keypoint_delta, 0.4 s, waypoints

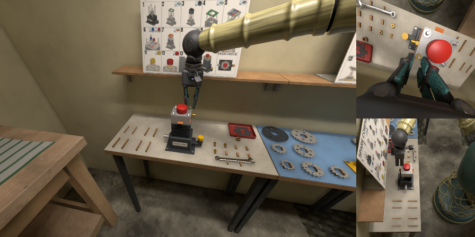R 56 288 538, -1 100 0, -99 -1 14, 19. Camera 509, 0 57 82, 100 0 0

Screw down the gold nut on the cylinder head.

R508500496477500495522500505
